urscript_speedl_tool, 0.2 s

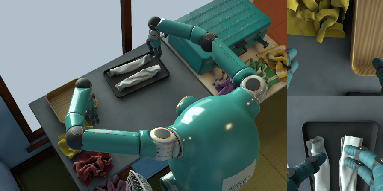R 90 1573 1245, 2 100 -3, 52 -3 -86, 28, tips 0 -23 145, 12 22 146, -12 22 146. L -239 1568 865, 0 100 -1, -52 0 85, 125, tips 0 72 146, 12 -70 147, -12 -70 147. Base. Camera 2466, 2 85 52, 100 -2 0

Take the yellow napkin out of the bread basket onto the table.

speedl(in_tool([0.000, 0.000, 0.000, 0.00, 0.00, 0.00]), a=5) # right
rq_move(198) # right
set_thumb([0.000, 0.000, 0.000]) # right
set_index([0.000, 0.000, 0.000]) # right
set_middle([0.000, 0.000, 0.000]) # right
speedl(in_tool([0.106, -0.133, 0.034, -0.03, -0.01, 0.00]), a=5) # left
rq_move(3) # left
set_thumb([0.000, 0.000, 0.000]) # left
set_index([0.000, 0.000, 0.000]) # left
set_middle([0.000, 0.000, 0.000]) # left
set_base([0.000, 0.000, 0.00])
